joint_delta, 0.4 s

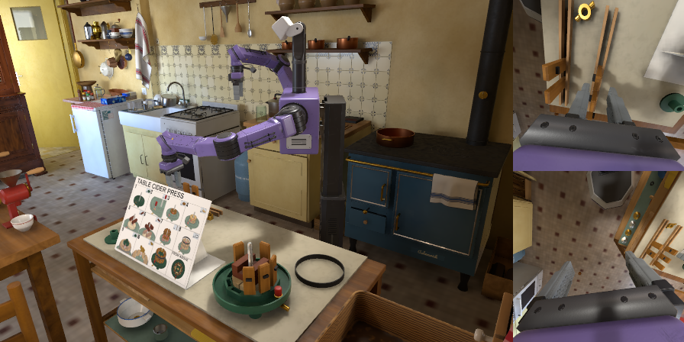R joints 152 54 64 115 -5 -124 100, 370 -206 487, 0 0 -100, 0 100 0, 94. L joints 76 40 99 73 -64 -105 36, 596 247 165, -3 -4 -100, 49 87 -5, 34. Torso joints 808. Base. Camera -3 1705 794, 14 -93 -35, -99 -14 -4

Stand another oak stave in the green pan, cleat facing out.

L479489478500446547491500
